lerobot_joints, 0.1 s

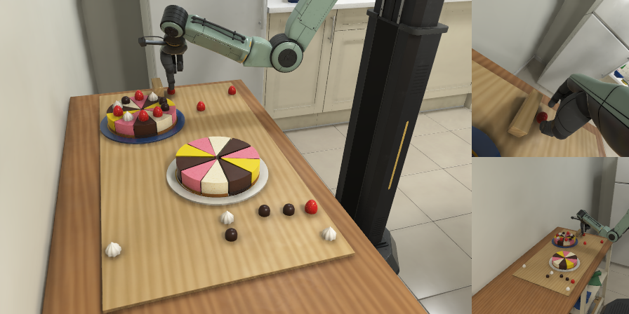R joints 11 22 92 -38 -105 70, 595 -221 55, 0 0 -100, -7 -100 0, 21, tips 20 28 149, 20 85 150, 7 52 89, -14 49 80. Torso joints 692. Base. Camera 753 1066 579, -25 -80 -55, -96 29 1
{"j1.pos": 10.8, "j2.pos": 21.8, "j3.pos": 91.6, "j4.pos": -38.3, "j5.pos": -104.9, "j6.pos": 70.4, "grip.pos": 19, "thumb_x.pos": 19.5, "thumb_y.pos": 28.0, "thumb_z.pos": 149.0, "index_x.pos": 20.2, "index_y.pos": 85.1, "index_z.pos": 149.9, "middle_x.pos": 7.5, "middle_y.pos": 51.9, "middle_z.pos": 89.1, "ring_x.pos": -13.7, "ring_y.pos": 48.6, "ring_z.pos": 79.6, "t1.pos": 692.0, "forward.pos": 0.0, "left.pos": 0.0, "turn_left.pos": 0.0}

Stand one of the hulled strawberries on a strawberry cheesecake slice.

{"j1.pos": 10.8, "j2.pos": 21.1, "j3.pos": 89.9, "j4.pos": -37.9, "j5.pos": -102.9, "j6.pos": 72.0, "grip.pos": 13, "thumb_x.pos": 19.5, "thumb_y.pos": 33.5, "thumb_z.pos": 149.0, "index_x.pos": 20.2, "index_y.pos": 80.6, "index_z.pos": 149.9, "middle_x.pos": 7.4, "middle_y.pos": 52.0, "middle_z.pos": 89.2, "ring_x.pos": -13.9, "ring_y.pos": 48.6, "ring_z.pos": 80.1, "t1.pos": 692.0, "forward.pos": 0.0, "left.pos": 0.0, "turn_left.pos": 0.0}
